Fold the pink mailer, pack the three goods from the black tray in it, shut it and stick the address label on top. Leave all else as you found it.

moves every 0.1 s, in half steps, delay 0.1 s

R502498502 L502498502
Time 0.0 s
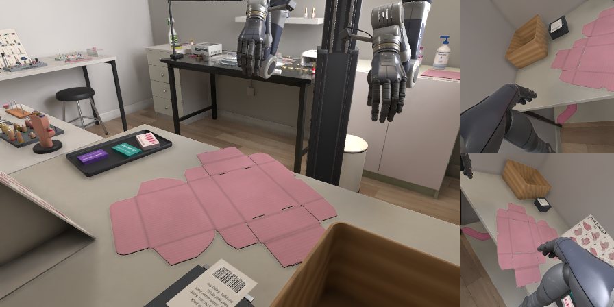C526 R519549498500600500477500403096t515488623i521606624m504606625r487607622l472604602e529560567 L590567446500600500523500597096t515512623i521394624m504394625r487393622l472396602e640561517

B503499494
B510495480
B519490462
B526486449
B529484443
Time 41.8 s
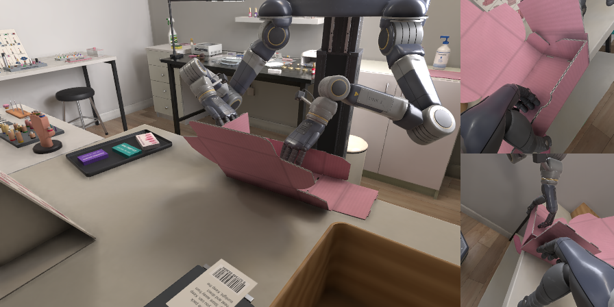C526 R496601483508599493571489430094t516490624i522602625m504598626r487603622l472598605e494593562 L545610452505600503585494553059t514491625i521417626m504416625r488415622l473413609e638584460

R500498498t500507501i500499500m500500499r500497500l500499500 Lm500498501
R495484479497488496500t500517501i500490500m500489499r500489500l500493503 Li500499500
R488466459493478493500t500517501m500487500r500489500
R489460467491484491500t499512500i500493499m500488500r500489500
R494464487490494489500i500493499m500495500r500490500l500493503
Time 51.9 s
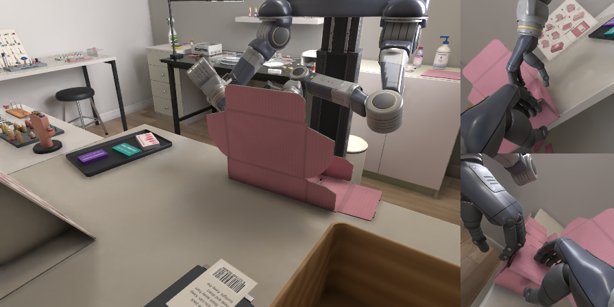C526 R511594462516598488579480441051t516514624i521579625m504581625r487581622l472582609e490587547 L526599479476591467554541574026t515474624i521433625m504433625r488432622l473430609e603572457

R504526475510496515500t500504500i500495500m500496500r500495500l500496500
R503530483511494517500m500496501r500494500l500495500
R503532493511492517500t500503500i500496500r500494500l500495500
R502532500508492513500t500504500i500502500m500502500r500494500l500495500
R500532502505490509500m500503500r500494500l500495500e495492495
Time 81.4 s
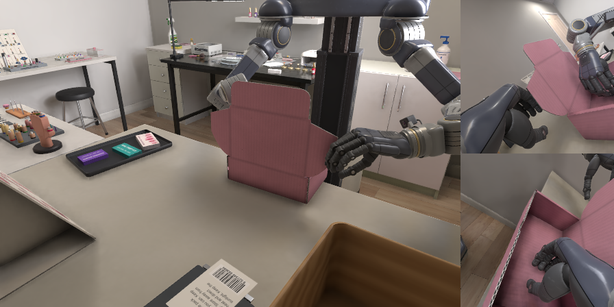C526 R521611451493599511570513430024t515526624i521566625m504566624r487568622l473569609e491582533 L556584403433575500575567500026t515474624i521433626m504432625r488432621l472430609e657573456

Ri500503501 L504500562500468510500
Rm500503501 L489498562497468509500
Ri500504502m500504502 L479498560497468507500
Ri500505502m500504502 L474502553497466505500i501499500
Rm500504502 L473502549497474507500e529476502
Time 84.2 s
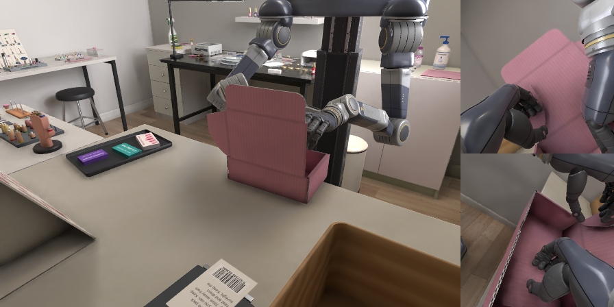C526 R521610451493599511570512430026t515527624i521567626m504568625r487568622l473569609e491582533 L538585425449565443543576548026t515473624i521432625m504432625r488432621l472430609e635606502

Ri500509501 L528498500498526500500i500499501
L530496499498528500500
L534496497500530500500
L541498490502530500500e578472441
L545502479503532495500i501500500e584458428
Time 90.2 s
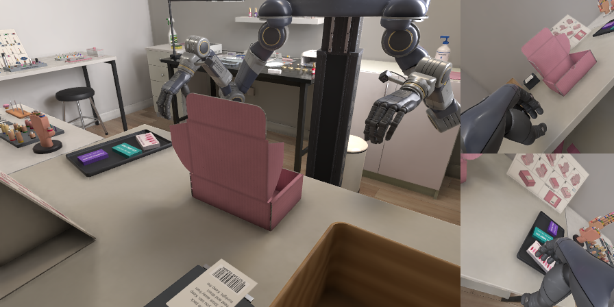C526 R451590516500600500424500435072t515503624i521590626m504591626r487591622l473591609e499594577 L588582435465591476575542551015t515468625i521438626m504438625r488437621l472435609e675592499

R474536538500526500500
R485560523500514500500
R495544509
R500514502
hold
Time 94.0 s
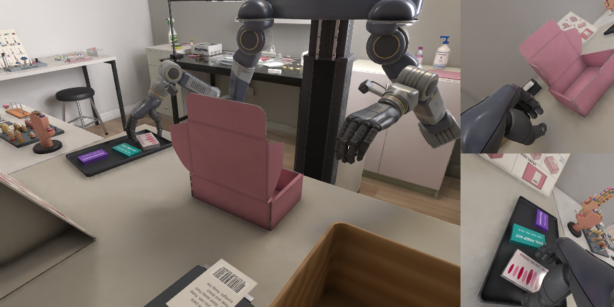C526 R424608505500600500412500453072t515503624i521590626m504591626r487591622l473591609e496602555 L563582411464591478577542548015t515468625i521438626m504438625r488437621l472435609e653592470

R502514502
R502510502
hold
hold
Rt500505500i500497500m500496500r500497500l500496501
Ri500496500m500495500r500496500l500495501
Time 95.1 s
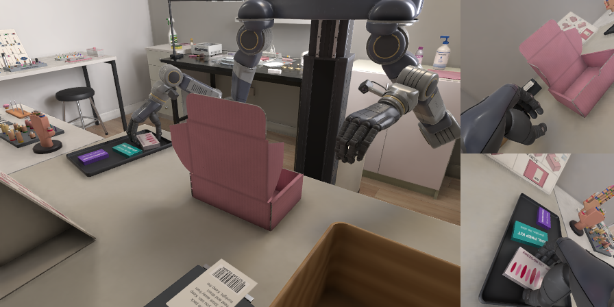C526 R424611505500600500412500453058t515511624i521584626m504584626r487585622l474583611e499603554 L563582411464591478577542548015t515468625i521438626m504438625r488437621l472435609e653592470

Rt500499500i500495500m500499500r500495500
Rt500503500i500499500r500495500
Rt500508500i500498500m500499500
Rt500514499i500497500m500497499r500499499
hold
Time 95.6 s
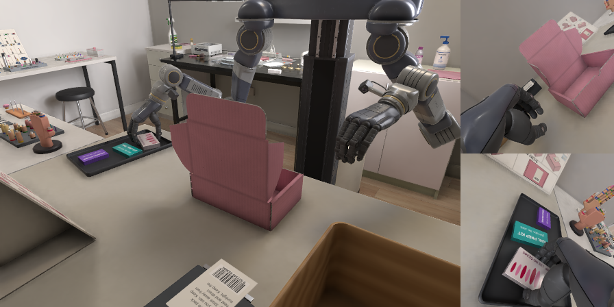C526 R424611505500600500412500453055t515511624i521581626m504582626r487580622l473590609e499603554 L563582411464591478577542548015t515468625i521438626m504438625r488437621l472435609e653592470

Rt500513498i500494499m500496499
hold
hold
R502454500
R507416493500498500500t499511499
R529430463500494500500e442476507
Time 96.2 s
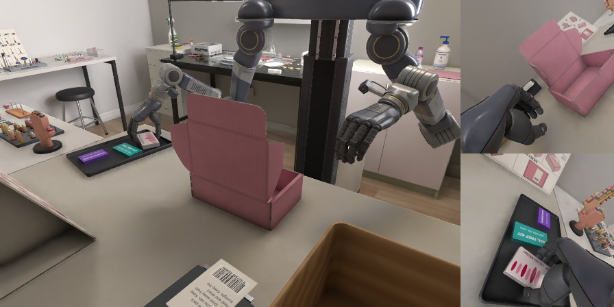C526 R424607505500600500412500453053t516513624i521581625m504581625r487581621l472590609e496602555 L563582410464591478577542548015t515468625i521438626m504438625r488437621l472435609e653592470

R550462434500492500500e466486491
R561476422500490500500e474492478
R562478420500488500500e471492472
R562478420498490500500e465488467
R562478420498490500500e462484461
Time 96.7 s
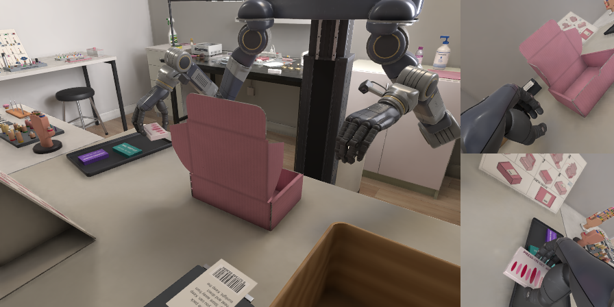C526 R437595488500600501416500446053t515513624i521581625m504581625r487581621l472590609e484598552 L563582410464591478577542548015t515468625i521438626m504438625r488437621l472435609e653592470

R562478420500488500500e460480453
R562478420500488500500e461476445
R561478422500490498500e465474441
R563478422500490498500e470472434
R567484425500488500500e480476434
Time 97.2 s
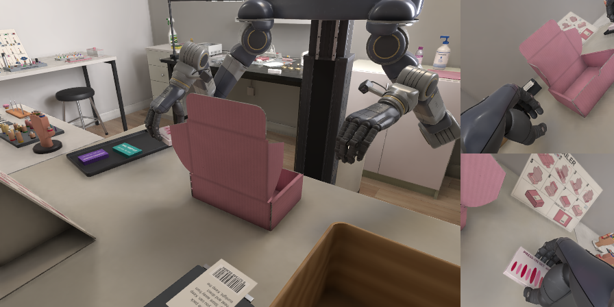C526 R454589465500600500422500438053t515513624i521581625m504581625r487581621l472590609e474592538 L563582410464591478577542548015t515468625i521438626m504438625r488437621l472435609e653592470

R574490432498488500500e490480437
R579494437498488500500
R582498439500488500500
R584498441500488498500
R584498441498488498500
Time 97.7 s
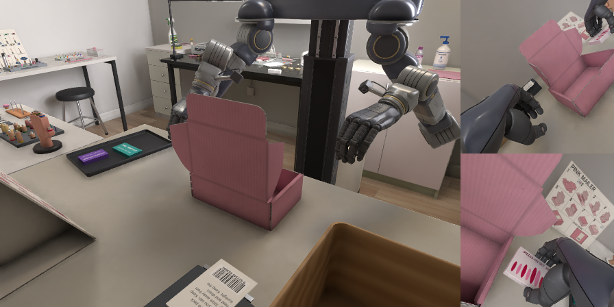C526 R474587446499600501429500430053t515513624i521581625m504581625r487581621l472590609e472586519 L563582410464591478577542548015t515468625i521438626m504438625r488437621l472435609e653592470

R584500441498486500500e515478437
R584500441500486500500e517476437
R580506441500490500500e527480439
R576516442498492500500e533486448
R563536452498494500500e530500469
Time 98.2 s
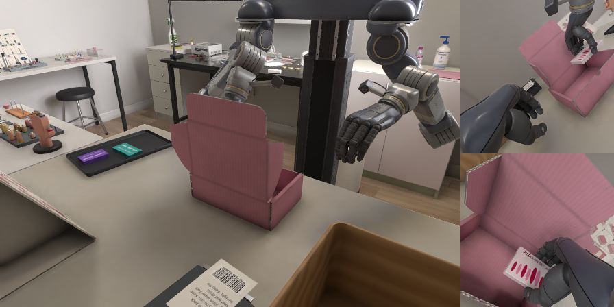C526 R498587429500600501438500422053t515513624i521581625m504581625r487581621l472590609e477581502 L563582410464591478577542548015t515468625i521438626m504438625r488437621l472435609e653592470

R547556466500496498500
R524580484
R506590497498498500500
R499564504
R499530504
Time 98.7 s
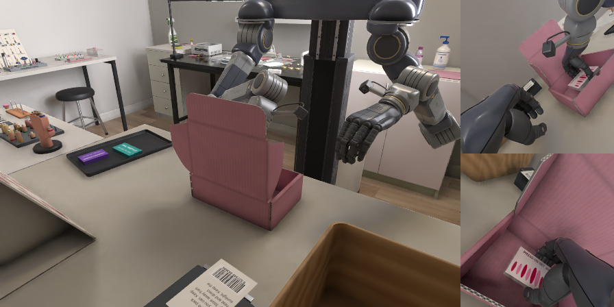C526 R509605420500600501441500420053t515513624i521581625m504581625r487581621l472590609e484586501 L563582410464591478577542548015t515468625i521438626m504438625r488437621l472435609e653592470

R498516502
R498514502
hold
hold
R500498502
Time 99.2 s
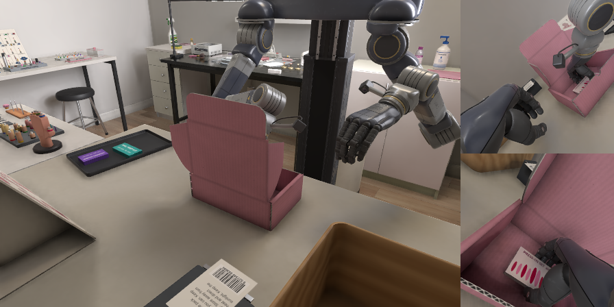C526 R508611420500600500441500419053t515513624i521581625m504581625r487581621l472590609e485588504 L563582410464591478577542548015t515468625i521438626m504438625r488437621l472435609e653592470

hold
Rt500509499i500496500m500497500r500499500
Rt500503500i500499500m500499500
Rt500499500i500501500m500501500r500501500l500501500
Rt500498500i500502500m500502500r500502500l500502499
Rt500497500i500503500m500504500r500504500l500504499
Rt500496500i500504500m500505500r500505500l500505498
Rt500493500i500506500m500506500r500507500l499506498
Rl500502499
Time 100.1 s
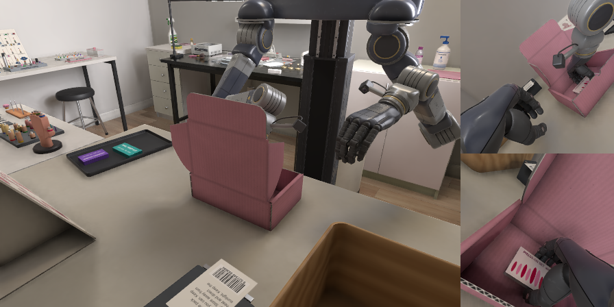C526 R508611420499600500441500419060t515510624i521585625m503585625r487585622l473593608e485588504 L563582410464591478577542548015t515468625i521438626m504438625r488437621l472435609e653592470

Rl500499501
Rl500496502
hold
hold
R500492502
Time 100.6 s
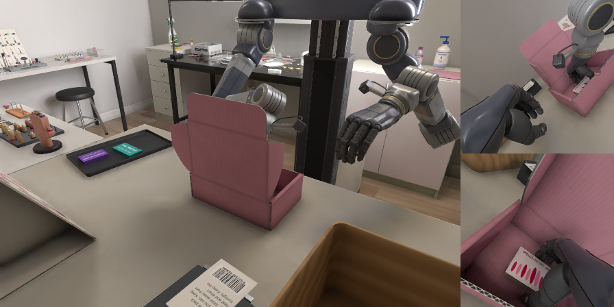C526 R508611420499600500441500419070t515504624i521589625m503589625r487590621l472592608e485588504 L563582410464591478577542548015t515468625i521438626m504438625r488437621l472435609e653592470

R500452502e489478479
R497412505e482460462
R486402514e481460469
R471416525e477470485
R446440543500502500500e468488515
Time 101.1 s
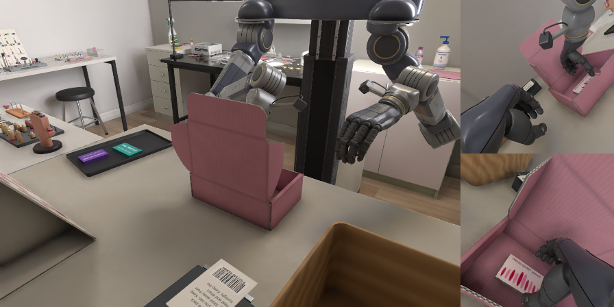C526 R507595421499600500441500419071t515504624i521589625m503589625r487590621l473590609e482582498 L563582410464591478577542548015t515468625i521438626m504438625r488437621l472435609e653592470

R426464560e464506544
R417484567500502498500e465516564
R413496568
R413500566502502500500
R413500566
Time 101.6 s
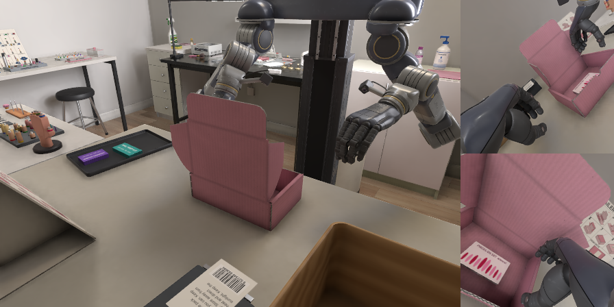C526 R487586437500600499440500420071t515504624i521589625m503589625r487590621l473590609e473584511 L563582410464591478577542548015t515468625i521438626m504438625r488437621l472435609e653592470

R413500566500502502500
R413500566e493512572
R413502564500502500500e494508568
R412504562
R410508560500502500500
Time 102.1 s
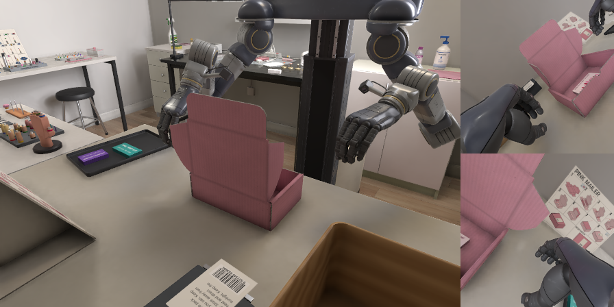C526 R463587454500600500438500421071t515504624i521589625m503589625r487590621l473590609e471589532 L563582411464591478577542548015t515468625i521438626m504438625r488437621l472435609e653592470

R410510558
R410512558500502500500
R410512558e500498542
R410510558500502502500e496492539
R410510558e495490531
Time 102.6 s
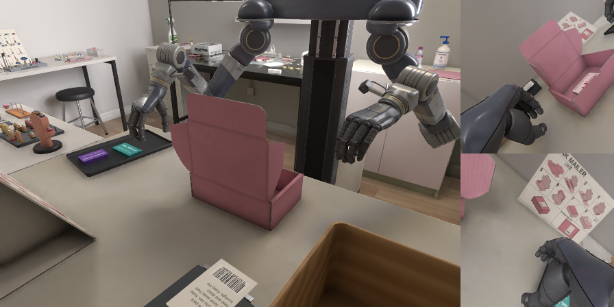C526 R438590470501600500437500422071t515504624i521589625m503589625r487590621l473590609e473591545 L563582410464591478577542548015t515468625i521438626m504438625r488437621l472435609e653592470

R410510558500502500500e492490526
R414514556500502500500e491490522
R436536542500502502500e507502517
R460554528
R482540515
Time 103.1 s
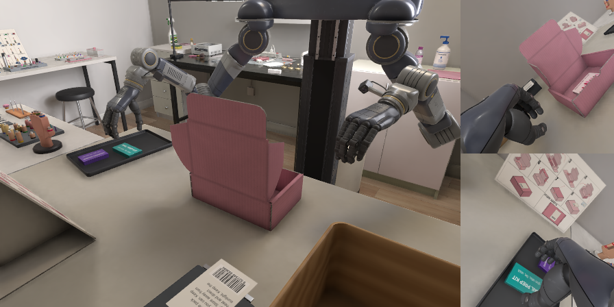C526 R414595485500600500436500423071t515504624i521589625m503589625r487590621l473590609e472589552 L563582411464591478577542548015t515468625i521438626m504438625r488437621l472435609e653592470

hold
hold
R504498499
hold
hold
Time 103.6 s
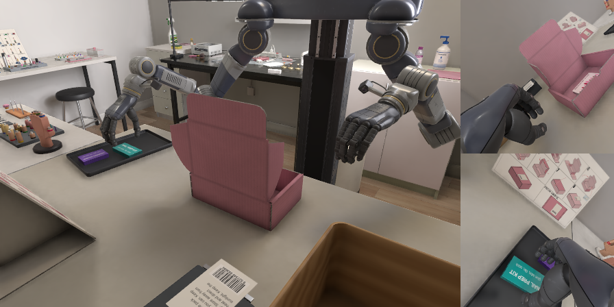C526 R412601487500600500436500423071t515504624i521589625m503589625r487590621l473590609e474591553 L563582411464591478577542548015t515468625i521438626m504438625r488437621l472435609e653592470

R502522502t500504500i500498500m501499500r500498500l500499500
R502542502t500509500i500495500m501498500
R502538502t500503500i500498500m500499500
R502522502t500499500m500499500l499503499
R502516502
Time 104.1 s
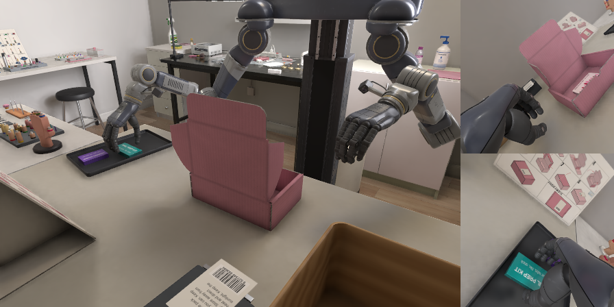C526 R412607487500600500436500423062t515510624i521586625m504588625r487588621l473586610e478593553 L563582411464591478577542548015t515468625i521438626m504438625r488437621l472435609e653592470

R500514502l499504499
R500508502
hold
hold
Rt500505500i500495500m500496500r500496500l500497500
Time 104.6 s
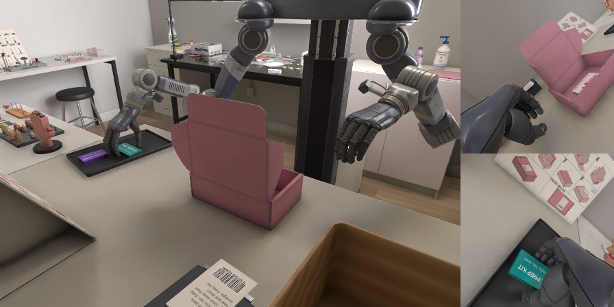C526 R412611487500600500436500423066t515506624i521587625m504588625r487588621l472590609e479594553 L563582411464591478577542548015t515468625i521438626m504438625r488437621l472435609e653592470

Rm500495500r500495500l500496500
Rt500505500i500495500m500495500r500495500l500496500
Rt500505500i500495500m500495500r500495500l500496500
Rt500504500i500495500m500495500r500495500l500495500
Rt500504500i500495500m500495500r500495500
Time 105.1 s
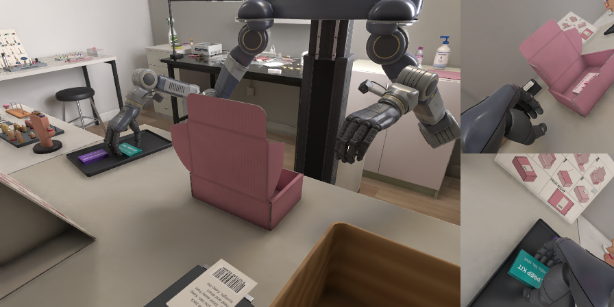C526 R412611487500600500436500423053t515513624i521580625m504581625r487582621l473584609e479594553 L563582411464591478577542548015t515468625i521438626m504438625r488437621l472435609e653592470

Rt500504500i500495500m500495500r500495500l500496500
Rt500504500i500495500m500495500r500495500l500496500
Rt500499500i500501500m500495500r500495500l500495500
Rt500503500i500499500m500500499r500495500l500495500
Rt500509499i500497499m500500499r500499500
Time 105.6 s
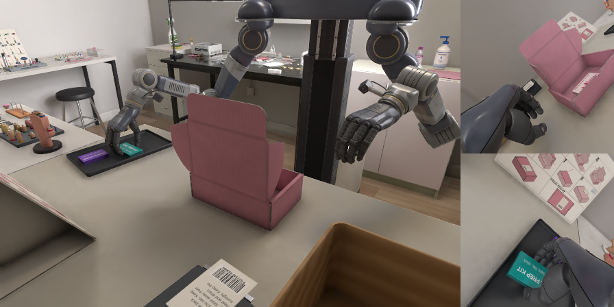C526 R412610487500600500436500423048t516513624i521577625m504575626r487575622l473576609e479594553 L563582411464591478577542548015t515468625i521438626m504438625r488437621l472435609e653592470

Rt500514498i500494499m500499499
Rr501498499
Ri500493500m500496500l500498500
Rt500511499
Ri500493499
Rm500496499
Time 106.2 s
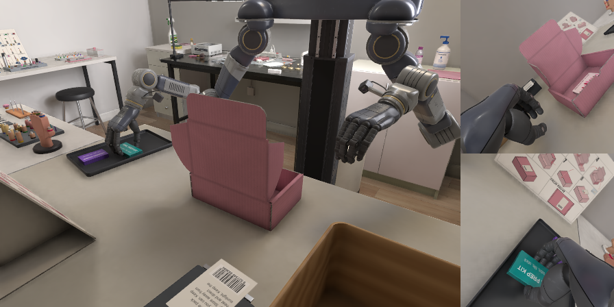C526 R412610487500600500436500423045t516516624i521576626m504576625r488575621l473573609e479594553 L563582411464591478577542548015t515468625i521438626m504438625r488437621l472435609e653592470

R502492502
R504456499
R511420494
R543430475e473480496
R576460454500498500500
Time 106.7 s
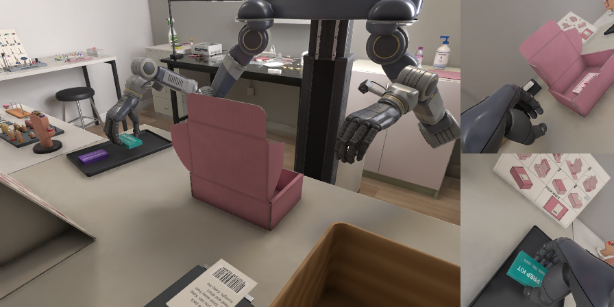C526 R414599486499600500435499424045t516515624i521575625m504575625r488575621l473572609e475592552 L563582411464591478577542548015t515468625i521438626m504438625r488437621l472435609e653592470

R589474446
R590476444500498498500
R591476446
R591478446500498500500e491496467
R589476446e484492464
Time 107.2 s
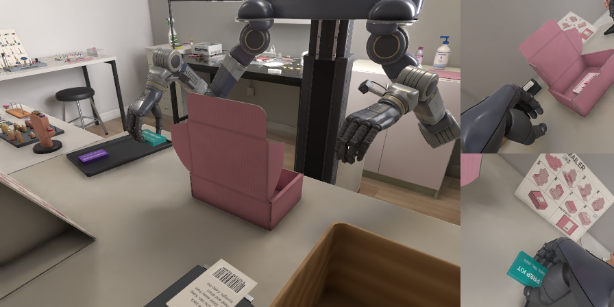C526 R438592470500600500437500423045t516515624i521575625m504575625r488575621l473572609e475592546 L563582410464591478577542548015t515468625i521438626m504438625r488437621l472435609e653592470

R589476446500498500500e483488454
R588476444e484486448
R588480444500498498500e487482441
R588488442e490484437
R588496440500498500500e498486434
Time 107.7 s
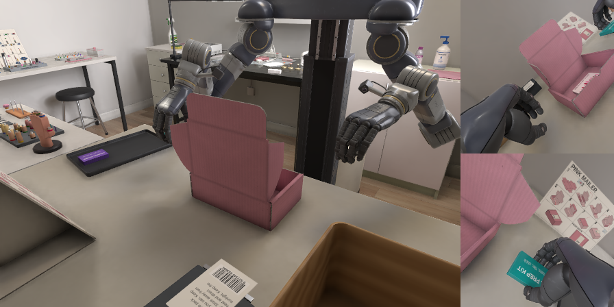C526 R463587455500600500438500422045t516515624i521575625m504575625r488575621l473572609e471589533 L563582410464591478577542548015t515468625i521438626m504438625r488437621l472435609e653592470

R586498438500496500500e503484431
R586500438e507482428
R588500438e513480425
R588498438498498500500r499499500e521478426
R586500438e527478427
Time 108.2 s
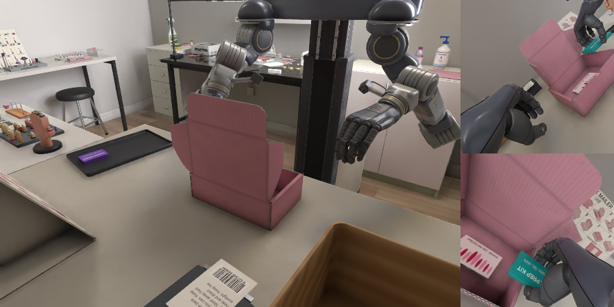C526 R487587437500600500439500420045t516515624i521575625m504575625r488575621l473572609e472584513 L563582410464591478577542548015t515468625i521438626m504438625r488437621l472435609e653592470

R584506439500498498500e532480430
R578520441500498498500e536486442
R567538447e537496462
R540568470e528520500
R513588494e515538532
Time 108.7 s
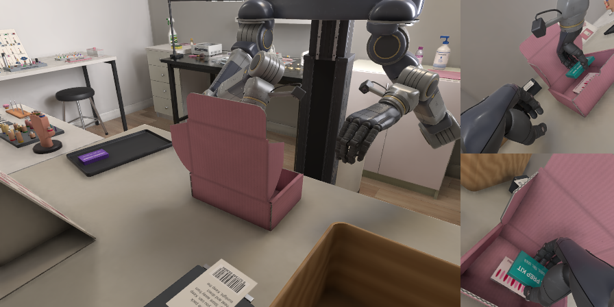C526 R508593420500600500441500420045t516515624i521575625m504575625r487575621l473572609e481580496 L563582410464591478577542548015t515468625i521438626m504438625r488437621l472435609e653592470

R499566504
R497532505
R498516502
R500514502
hold
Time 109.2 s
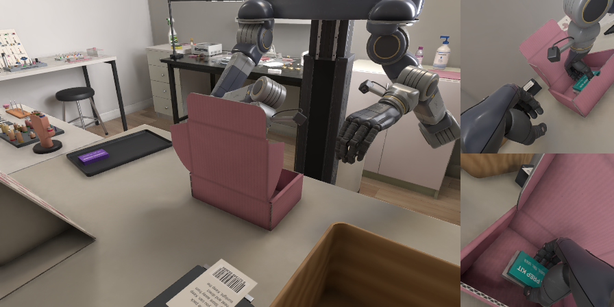C526 R508607420500600500441500420045t516515624i521575625m504575625r487575621l473572609e484586502 L563582410464591478577542548015t515468625i521438626m504438625r488437621l472435609e653592470

hold
Rt500509499i500496499m500498499
Rt500503500i500499500m500499500
Rt500499500i500501500m500501500r500501500l500501500
Rt500498500i500502500m500502500r500502500l500503500
Rt500497500i500503500m500503500r500504500l500504500
Rt500496500i500504500m500504500r500505500l500505500
Rt500489500i500512500m500513500r500513500l500517499
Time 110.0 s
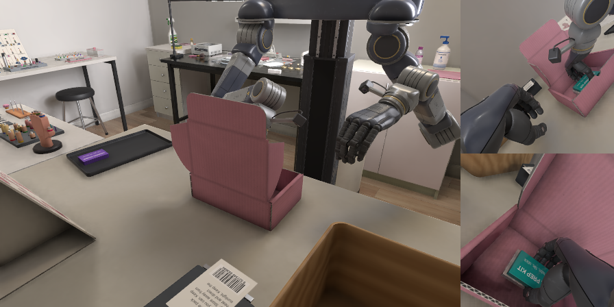C526 R508607420500600500441500420051t516512625i521578625m504577625r487578621l473576609e484587502 L563582410464591478577542548015t515468625i521438626m504438625r488437621l472435609e653592470

Rt499483500i500519500m500522500r501517500l499522496
Rt499485500i500514501m500519500r501516500l500519495
Ri500511500m500511500r500511500l500509496
Rr500506500
hold
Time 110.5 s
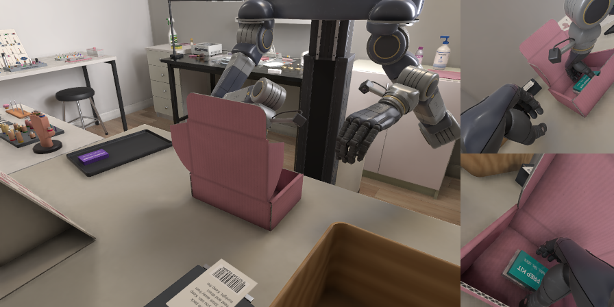C526 R508607420500600500441500420090t515494625i521598626m504600625r487598622l473598606e484587503 L563582410464591478577542548015t515468625i521438626m504438625r488437621l472435609e653592470

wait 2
R500492502
R500456502
R497418505
R481414519
R461430534500502500500e471476498
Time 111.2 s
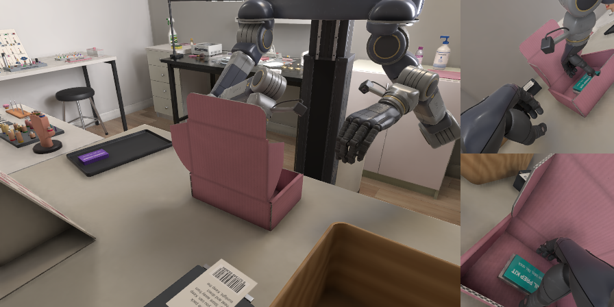C526 R508598420500600500440500420091t515494625i521599626m504600625r487600622l473598606e483583499 L563582410464591478577542548015t515468625i521438626m504438625r488437621l472435609e653592470

R441454550500504500500e463490524
R426474558500504500500
R421488563500504500500
R419496563500504500500
R419500563502506500500
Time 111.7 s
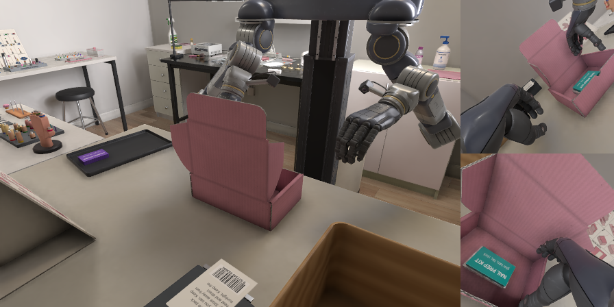C526 R491586433500600499438500421091t515494625i521599626m504600625r487600622l473598606e475583507 L563582410464591478577542548015t515468625i521438626m504438625r488437621l472435609e653592470

R419500563e482514568
R418498561500504502500e484512569
R418500561500506502500e492512564
R415502556
R412504548500504500500
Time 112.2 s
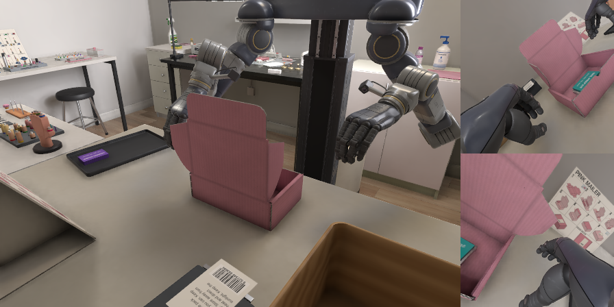C526 R468587450500600500434500425091t515494625i521599626m504600625r487600622l473598606e471588526 L563582410464591478577542548015t515468625i521438626m504438625r488437621l472435609e653592470

R407504539
R404506533500502500500
R403508529500504500500e487490532
R403508529
R404506531500502502500
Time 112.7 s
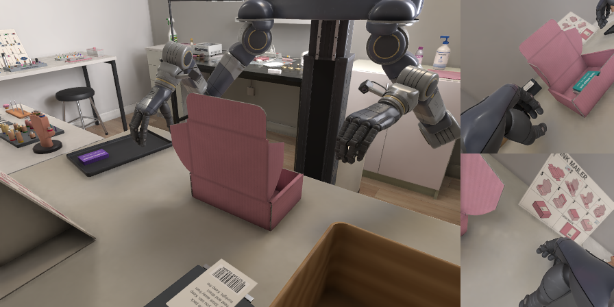C526 R442588461501600500432500426091t515494625i521599626m504600625r487600622l473598606e469588538 L563582410464591478577542548015t515468625i521438626m504438625r488437621l472435609e653592470

R404506531500504502500
R404506531
R406508531
R406508531498504500500e478474512
R405506529
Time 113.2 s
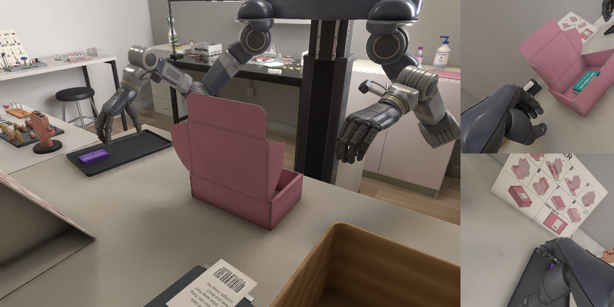C526 R415591469500600500431500428091t515494625i521599626m504600625r487600622l473598606e465584542 L563582410464591478577542548015t515468625i521438626m504438625r488437621l472435609e653592470

R404506531500504502500
R409512528
R432534521
R460552514
R485538506
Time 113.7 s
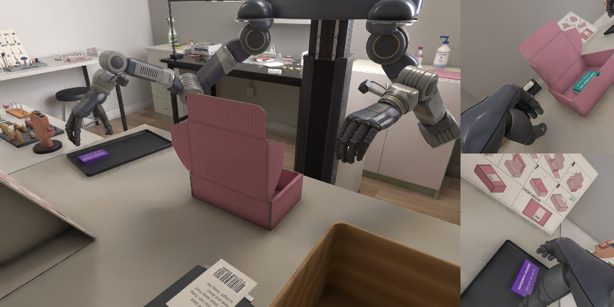C526 R390596476500600500429501430091t515494625i521600626m504600625r487600622l473598606e459577543 L563582411464591478577542548015t515468625i521438626m504438625r488437621l472435609e653592470

hold
hold
R504498499500502500500
hold
hold
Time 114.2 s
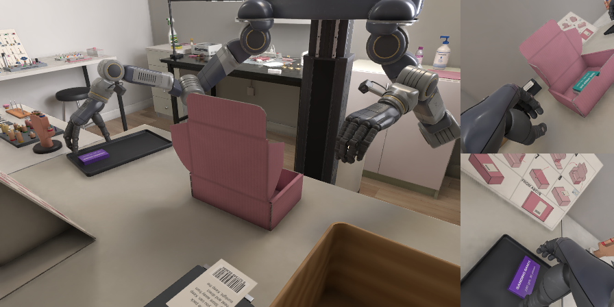C526 R388601477500600500429500430091t515494625i521600626m504600625r487600622l473598606e460578543 L563582411464591478577542548015t515468625i521438626m504438625r488437621l472435609e653592470

R502522502t500499500i500501500m500501500r500501500
R502542502500502500500
R502536502
R502522502
R502516502
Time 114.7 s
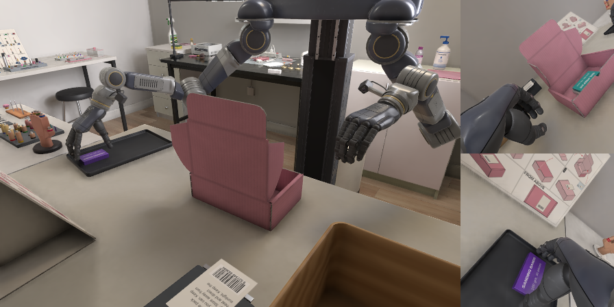C526 R388607477500600500428501431093t515493624i521601626m504601625r487600622l473598606e462581543 L563582411464591478577542548015t515468625i521438626m504438625r488437621l472435609e653592470

R502514502e503502506
R502508500
hold
hold
Rt500503500i500496500m500496500r500496500l500496502
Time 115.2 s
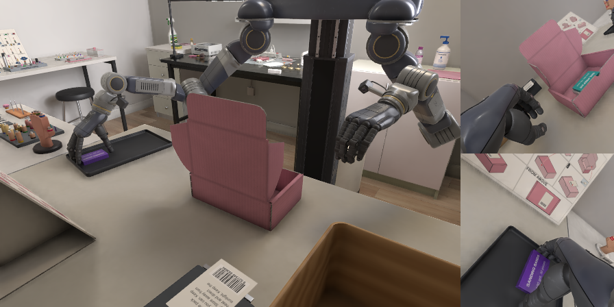C526 R388611477500600500428500431093t515493625i521601626m504600625r487600622l473598605e463581543 L563582411464591478577542548015t515468625i521438626m504438625r488437621l472435609e653592470

Rt500504500i500495500m500495500r500495500l500495502
Rm500495500
Rt500503500i500496500m500495500r500495500l500497501
Rt500504500i500496500m500495500r500495500l500493502
Ri500496500m500495500r500495500l500490502
Rt500503500i500496500m500495500r500495500
